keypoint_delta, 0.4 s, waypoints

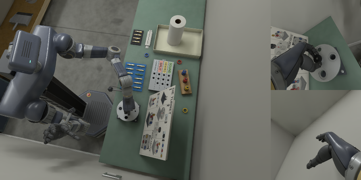R -323 714 64, 76 -50 -41, -51 -85 9, 96, tips 15 -12 123, 21 106 124, 4 106 125, -13 107 122, -28 104 102. L -124 1173 285, 0 100 1, -5 -1 100, 25, tips 20 -27 124, 23 -69 125, 5 -66 124, -10 -41 58, -21 -40 53. Base. Camera 1271, -6 94 34, 100 6 0

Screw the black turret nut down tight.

R500500499t500500500r500500500 L498499499521501476478501522t493475491i499514496m501509497r500499498l500499498 B500500500
